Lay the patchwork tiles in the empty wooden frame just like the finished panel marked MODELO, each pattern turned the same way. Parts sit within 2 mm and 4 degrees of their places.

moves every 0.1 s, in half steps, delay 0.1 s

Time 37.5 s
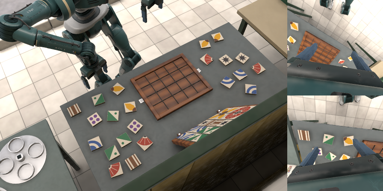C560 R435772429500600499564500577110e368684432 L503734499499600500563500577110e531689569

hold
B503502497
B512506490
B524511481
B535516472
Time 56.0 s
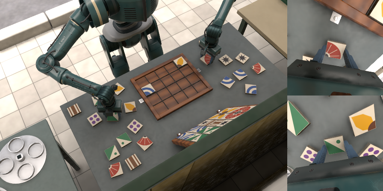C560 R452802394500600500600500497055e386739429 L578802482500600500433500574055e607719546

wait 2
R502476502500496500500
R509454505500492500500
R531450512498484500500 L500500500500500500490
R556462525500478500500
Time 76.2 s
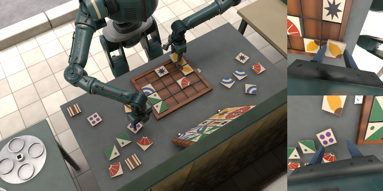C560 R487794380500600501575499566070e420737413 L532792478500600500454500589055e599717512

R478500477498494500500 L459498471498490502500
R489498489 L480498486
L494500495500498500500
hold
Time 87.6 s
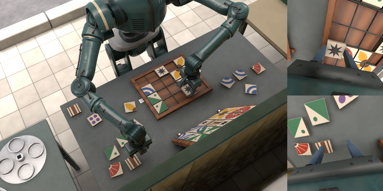C560 R484795343500600500585500553070e431736395 L545793426501600501446500584055e599716478

R469524458 L459512471498504502500
R482516478 L478508483498504502500
R495506493
hold
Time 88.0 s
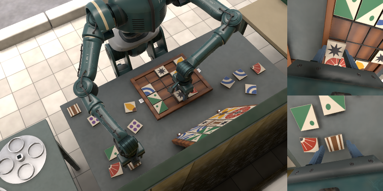C560 R478799336500600500584500554070e433737395 L538795421500600500448500586055e591719471

hold
hold
hold
R500512500 L502514502500500498500
R500522502 L502526504
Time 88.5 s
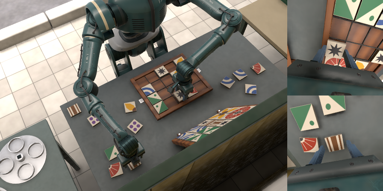C560 R478799336500600500584500554070e433737395 L538795421500600500448500586055e591719471

R502518502 L502524502
R500508500 L500512500
hold
hold
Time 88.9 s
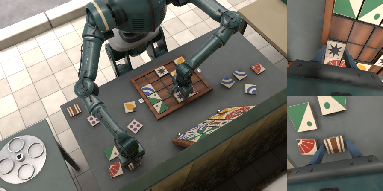C560 R478802336500600500584500554070e434738396 L538799421501600500448500586055e590721470

R500500500500500500477 L500502500498500500515
hold
hold
L502500500
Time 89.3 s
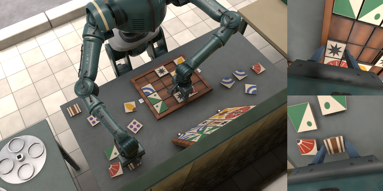C560 R478802336500600500584500554056e434738396 L538799422501600499448501586069e590721471

hold
L500500500
hold
hold
R502476502500494500500e494484495 L502480502
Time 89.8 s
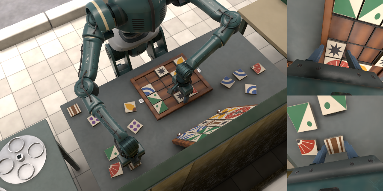C560 R478802336500600500584500554055e434738396 L538799422501600499448501586070e590721471

R503454508500486500500 L509464505
R512448534500476500500 L533470514
R523462561502468500500 L558490525
R535478583502464500500 L583500532502498500500
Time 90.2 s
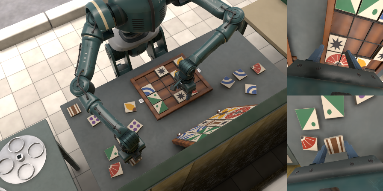C560 R480794341500600499576500564055e430735395 L543794424501600499448501586070e593718473

R539492597500462500500 L594502537
R540500605500462500500 L600500542
R538500603502464500500e485504504 L600500542
R540502605502462500500e494502501 L602500540e542488575
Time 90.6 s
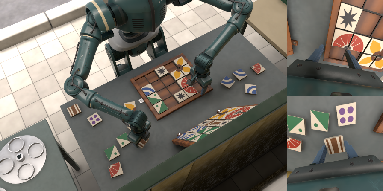C560 R487792358500600499559501581055e423736397 L560794430501600499448501585070e605717487

R542500604502462500500 L600500540
R540500603502464500500 L598500540
R542500604500464500500 L600500540
R540500603500462500500 L600500540
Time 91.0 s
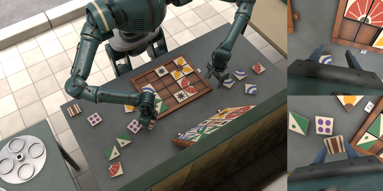C560 R497793383500600500532500595055e423737397 L584794440500600499448501585070e613715503

R541500601502462500500 L600500540
R541500601502464498500 L600500542502500500500
R540500603500464500500 L598500542e510496553
R540500603500462500500 L600500542e507496547
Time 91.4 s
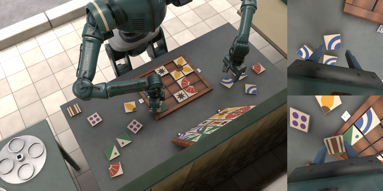C560 R506793405500600500505500600055e430740397 L605794448500600500448500585070e616716518

R542498604500462500500 L602500540e503498543
R539500599502464500500 L598502540e502502534
R541500599502464500500 L598502540e501502528
R539504597500464500500 L594506539
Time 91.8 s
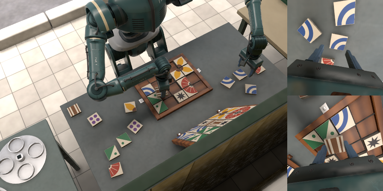C560 R514793424500600500480500598055e444744397 L624794456500600500448500585070e617715527

R536508593500464500500 L588514536
R528512574500468500500 L571522528
R522514553500474498500 L552524520
R511510527502484498500 L527516511
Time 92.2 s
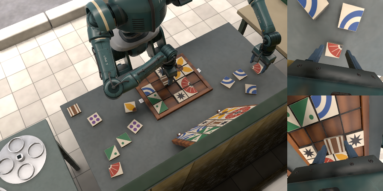C560 R522795444500600499454500589055e460747401 L644798464500600500448500585070e617717530

hold
hold
hold
hold
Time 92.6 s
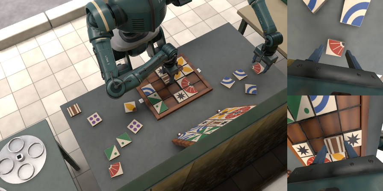C560 R523796446500600501450500587055e463748402 L646799465500600500448500585070e617718530

R502510500 L500510500500498500500
R502518498 L500520498
R502516500 L500518498
R500508500 L500508500
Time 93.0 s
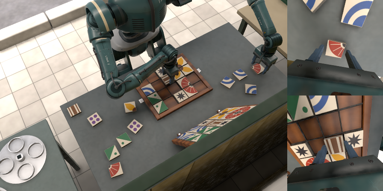C560 R523798446500600500450500586055e462749403 L646802464500600500447500585070e617719529

hold
hold
R500500500500500500515 L500500500500500500477
hold
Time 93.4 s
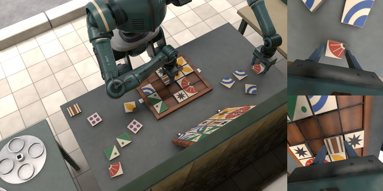C560 R523799446500600500450500587055e462749403 L646802465500600500447500585070e617719529

hold
hold
hold
hold
R498482498 L498476500
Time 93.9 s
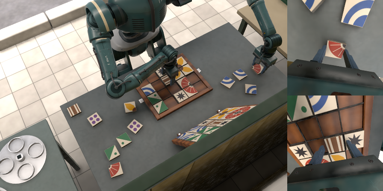C560 R523799446500600500450500587070e462749403 L646802465500600500447500585055e617719529

R493468491 L490454497
R478474467 L469450488500500500490
R462492443 L444460479
R449500422500498500500 L423478473
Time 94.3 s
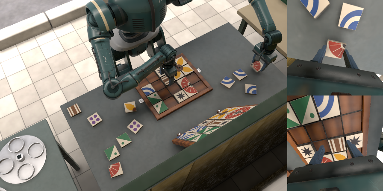C560 R520794442500600500450500587070e460747401 L641794463500600499447501585055e617717531

R440500409 L411492470e501490490
R435500404 L405500467e503492478
R435500404 L405500467e497494471
R437502404 L405500467e499498470
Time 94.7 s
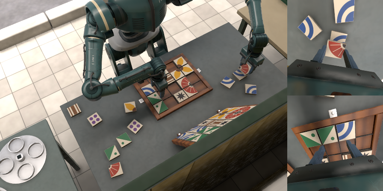C560 R507794422501600501449500586070e439742397 L622792457501600500447500585055e617715529

R437500404 L407498467500502502500e498498464
R435500402 L405500467e497498457
R435500402 L405500469e495500453
R437500404500498502500 L407500469e492500447
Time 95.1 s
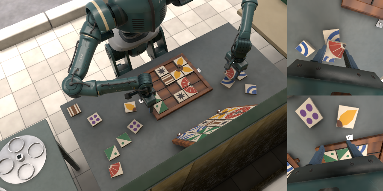C560 R493794402501600501449500586070e420736398 L602792450500600500448500585055e617714521

R437500404 L407500467e489496440
R437502404 L405500467e485500436
R438502406e464478512 L407500467
R440508407 L409504469500502500500
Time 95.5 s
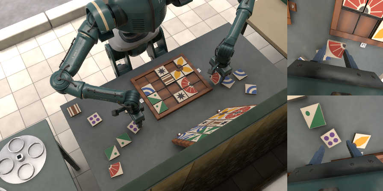C560 R479794381500600501448499586070e409732401 L582792443500600500448500585055e615714509

R444514413 L417508470
R453524432 L434512476
R467524452 L451512484
R483516476 L473508491
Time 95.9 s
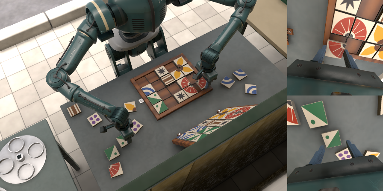C560 R469797366500600501448499586070e405730402 L567794438501600501448500586055e610715495

R495506491
hold
hold
hold
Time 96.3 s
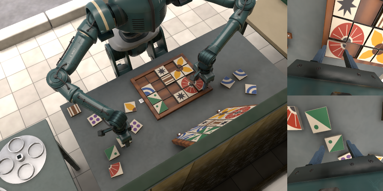C560 R467799363500600500448500586070e405730403 L564795437500600500448500586055e608716493

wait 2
R502512500 L502514502
R502520500 L502526502
R500518500 L500524502
L500512500
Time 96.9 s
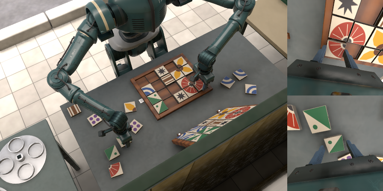C560 R467801363500600500448500586070e406731402 L564798437500600500448500586055e608718493

R500502500
hold
R502500500500500500477 L500500500500500500515
hold
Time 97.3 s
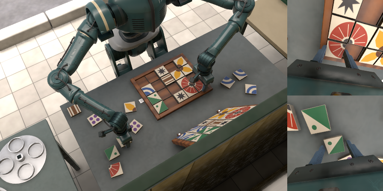C560 R467802363500600500448500586070e406732403 L564799437500600500448500586055e608719492

R500500500
hold
hold
hold
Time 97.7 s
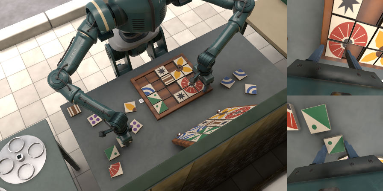C560 R467802363500600500448500586055e406732402 L564799437500600500448500586070e608719492

hold
hold
R498502500
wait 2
R500478502 L502480500500504500500
R505456507 L508464499500508500500
R526448521 L529472497500514500500
R546460540 L553490496500520500500
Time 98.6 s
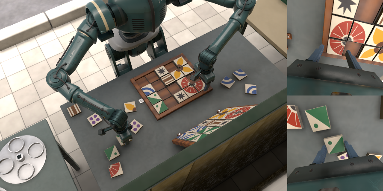C560 R467798363500600500448500586055e405730403 L565796437500600500451500587070e609717493

R564478554 L573500496500524500500
R573492561 L581500495500522500500
R577500565e546508481 L585500494500522500500
R577500567 L587500492500524500500
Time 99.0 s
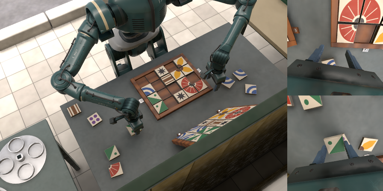C560 R482793375500600500448500586055e410731400 L581794436500600500467500594070e611716500

R577500567 L587500494500524500500
R577500565500502498500 L587500494500522498500
R575498565 L585500496500522498500
R577498565 L585500494500524500500
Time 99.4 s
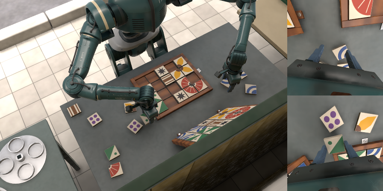C560 R498793389500600500449500586055e422734397 L599794434500600500483500599070e613716505

R577500565 L587500494500524500500
R577500565e581510495 L585500494500522498500
R573504565 L583506494500522498500
R568508558 L575514495500522500500
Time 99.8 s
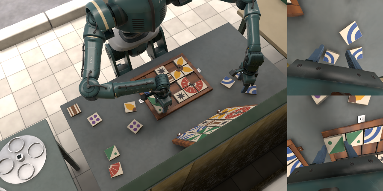C560 R513793402500600500449500586055e438737395 L615795433500600500498500600070e614718505

R555514549 L563524495500522500500
R540512533500502500500 L545524495500518498500
R520508516 L522516499500510498500
hold
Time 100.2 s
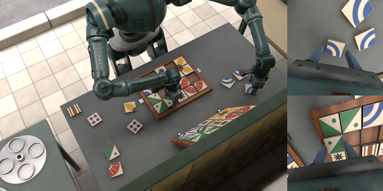C560 R525795412500600500450500587055e451740397 L629799432500600500514500599070e612721502

hold
hold
hold
R500512500 L500510500
R502524500 L498518500
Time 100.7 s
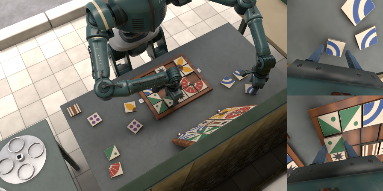C560 R525796412500600500450500587055e452740397 L630800432500600500515500599070e612721502

R502522500 L498516500
R502510500 L500508498
R500504500
L498500500
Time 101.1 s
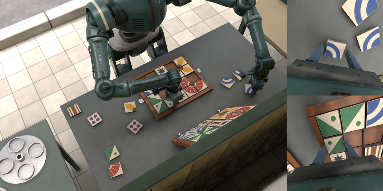C560 R526799412500600500450500587055e453742397 L629802432500600500515500599070e612723501

hold
R500500500500500500515 L500498500500500500477
hold
L500500500
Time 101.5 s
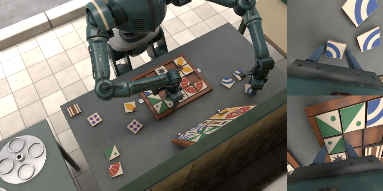C560 R526800412500600500450500587056e452742397 L629802432500600500515500599069e612723501

hold
hold
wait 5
R502498500
hold
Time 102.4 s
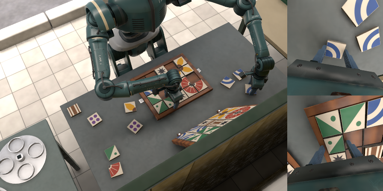C560 R526800412500600500450500587070e452742397 L629802432500600500515500599055e612723501

hold
hold
R496482498 L498476500500496500500
R493464493 L490454501500492500500e507472513
R478470479 L464446502498488500500e510464519
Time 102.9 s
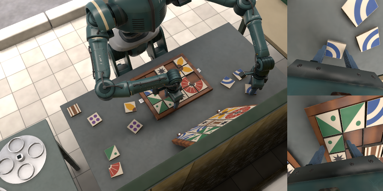C560 R526799412500600500450500587070e452742397 L629802432500600500514500599055e612722502

R460488465e457484491 L433460504500486500500e508470519
R445496449e439480491 L409476504500484500500e504478515
R438500443 L397492504500484502500
R432502440 L388502507500484502500
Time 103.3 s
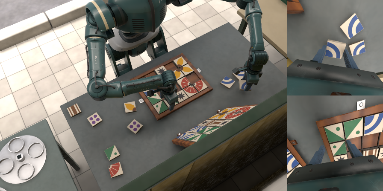C560 R518794405500600500450500587070e444738395 L617792433501600500504500600055e613716505

R432500440 L388500507500484500500
R432500440 L386500507500484500500
R434500440500502500500 L391500505500482502500
R434502440 L389500505500482502500
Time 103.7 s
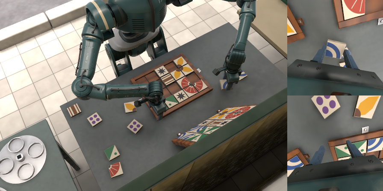C560 R504794392500600500450500587070e429736396 L593792434501600500492500600055e613715504

R435500438 L386500507500484502500e481494456
R435500438 L388500507500484500500
R434500440 L388500507500482502500
R434502440 L390500507500482502500
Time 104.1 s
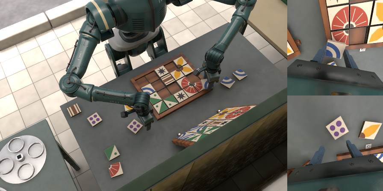C560 R491794381500600500451500587070e417733398 L572792436501600500481500598055e609714495

R433500438 L389500505500484500500
R434500440 L389500505500484500500
R434500440500502500500 L388500507500484502500
R434500440 L388500507500484502500e445504435
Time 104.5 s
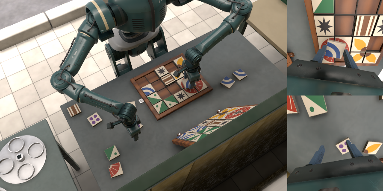C560 R475794367500600500451500587070e409731401 L545792437501600500468500595055e602716482

R434502440e481486506 L388500507500482500500
R436508440 L393504506500482500500
R442514445 L401508507500484502500
R453524456 L421512505500486502500
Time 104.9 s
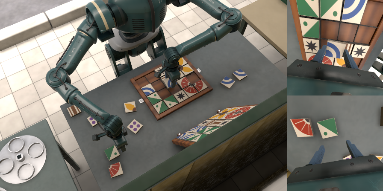C560 R463794355500600501451500587070e405729402 L525792439501600500457500590055e588717468

R467524470 L445510504500488500500
R482516484 L470508503
hold
hold
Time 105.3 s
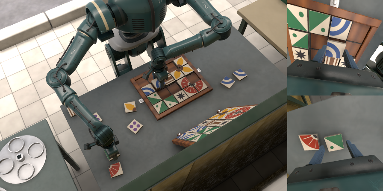C560 R453799347500600501451500587070e405730402 L509795440501600500449500586055e578720462

hold
hold
hold
R500510498500502500500 L502514500
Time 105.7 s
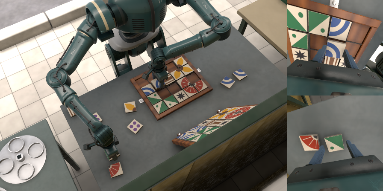C560 R453799347500600500451500587070e405730402 L509795440500600500449500586055e578721462

R502520498 L502526500
R502518500 L502524500500498500500
R500508500 L500512498
hold
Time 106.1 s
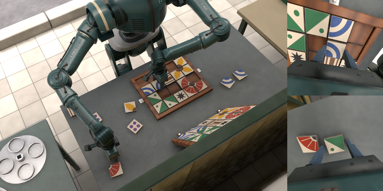C560 R454802347500600500452500588070e406731402 L509799440500600500448500585055e578723462

hold
hold
R500500500500500500477 L500502500500500500515
hold
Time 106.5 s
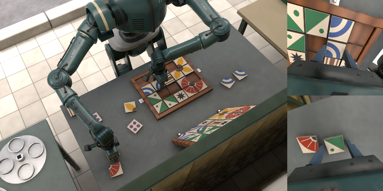C560 R453802347500600500452500588069e406731402 L509799440500600500448500585055e578723462

R500500500
hold
hold
hold
R502478502 L504482500
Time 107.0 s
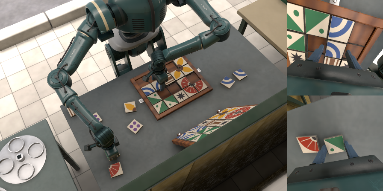C560 R453802347500600500452500588055e406731402 L509799440500600500448500585070e578723462

R507456509 L510466501500498500500
R523450527 L532472502500494500500
R539460547 L556490502500490500500
R553478567 L578500503500490500500
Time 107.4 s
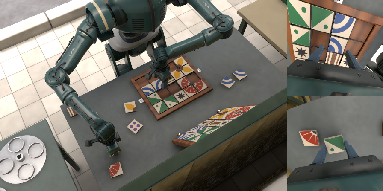C560 R456795349500600500452500588055e405729403 L512795440500600500447500585070e581720464

R560492575 L588500504500492500500
R563500580500498500500 L594500505500492500500
R567500582e517504492 L596500503500490500500
R565500582e523502489 L594500503500490500500
